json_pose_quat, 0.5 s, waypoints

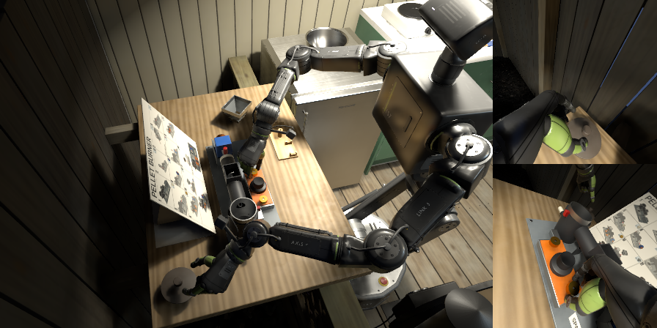R 528 -48 51, -2 -1 -100, 69 72 -2, 17, tips 15 25 124, 15 69 126, 7 44 74, -10 40 66, -22 39 59. L 756 326 110, 72 -26 -65, -33 -94 2, 35, tips 15 -12 124, 15 -81 125, 6 -44 74, -10 -40 66, -21 -39 60. Base. Camera 651 668 970, -8 -63 -77, -99 14 0
{"right": {"position": [0.528, -0.048, 0.051], "rotation": [0.009, -0.373, -0.928, 0.008], "gripper": 0.017, "thumb": [0.015, 0.025, 0.124], "index": [0.015, 0.069, 0.126], "middle": [0.007, 0.044, 0.074], "ring": [-0.010, 0.040, 0.066], "little": [-0.022, 0.039, 0.059]}, "left": {"position": [0.756, 0.326, 0.110], "rotation": [0.078, 0.895, -0.151, 0.413], "gripper": 0.035, "thumb": [0.015, -0.012, 0.124], "index": [0.015, -0.081, 0.125], "middle": [0.006, -0.044, 0.074], "ring": [-0.010, -0.040, 0.066], "little": [-0.021, -0.039, 0.060]}, "base": [0.000, 0.000, 0.000]}

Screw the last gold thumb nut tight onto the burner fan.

{"right": {"position": [0.527, -0.048, 0.051], "rotation": [0.009, -0.374, -0.928, 0.008], "gripper": 0.000, "thumb": [0.018, 0.054, 0.114], "index": [0.020, 0.039, 0.115], "middle": [0.007, 0.044, 0.071], "ring": [-0.010, 0.040, 0.063], "little": [-0.021, 0.040, 0.057]}, "left": {"rotation": [0.079, 0.895, -0.150, 0.413], "middle": [0.007, -0.043, 0.073], "ring": [-0.010, -0.041, 0.066]}}
